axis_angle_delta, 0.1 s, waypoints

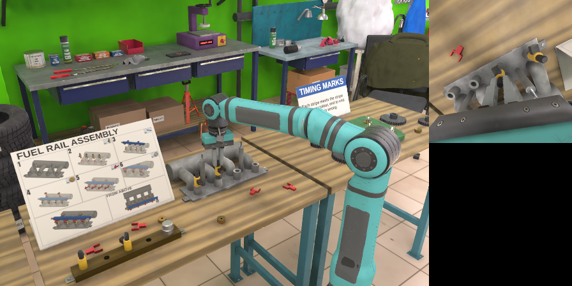R 590 99 116, -1 1 -100, 33 94 1, 13. Base. Camera -399 882 816, 71 -55 -44, -62 -78 -2

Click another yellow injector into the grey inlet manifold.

position: 0.0 0.0 -3.2; rotation: -0.63 -0.48 0.62 0.6; gripper: 0.0
base: 0.0 0.0 0.0
